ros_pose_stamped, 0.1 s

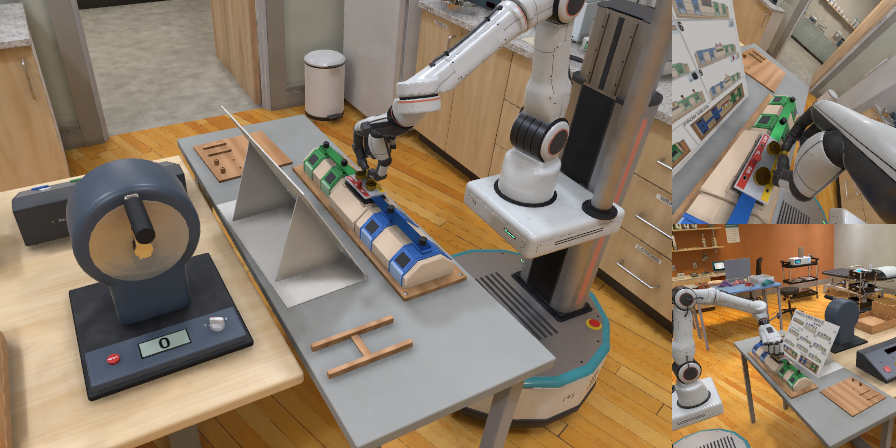R 527 -52 99, 0 -2 -100, 5 -100 2, 0, tips 24 52 154, 26 79 157, 9 65 89, -15 61 80, -31 59 73. Base. Camera 1107 1013 825, -34 -73 -59, -91 41 2
pose: {position: {x: 0.5275, y: -0.0520, z: 0.0990}, orientation: {x: 1.000, y: 0.024, z: 0.001, w: 0.009}}
gripper: {position: 0.0000}
thumb: {thumb_x: 0.0244, thumb_y: 0.0515, thumb_z: 0.1541}
index: {index_x: 0.0259, index_y: 0.0794, index_z: 0.1568}
middle: {middle_x: 0.0094, middle_y: 0.0645, middle_z: 0.0887}
ring: {ring_x: -0.0146, ring_y: 0.0607, ring_z: 0.0799}
little: {little_x: -0.0312, little_y: 0.0593, little_z: 0.0727}
base: {forward: 0.0000, left: 0.0000, turn_left: 0.000}

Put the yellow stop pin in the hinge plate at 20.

pose: {position: {x: 0.5275, y: -0.0530, z: 0.0965}, orientation: {x: 1.000, y: 0.024, z: 0.006, w: 0.012}}
thumb: {thumb_x: 0.0251, thumb_y: 0.0568, thumb_z: 0.1513}
index: {index_x: 0.0269, index_y: 0.0729, index_z: 0.1539}
middle: {middle_x: 0.0094, middle_y: 0.0645, middle_z: 0.0886}
ring: {ring_x: -0.0148, ring_y: 0.0604, ring_z: 0.0803}
little: {little_x: -0.0304, little_y: 0.0588, little_z: 0.0732}
base: {forward: 0.0001, left: 0.0000, turn_left: 0.000}
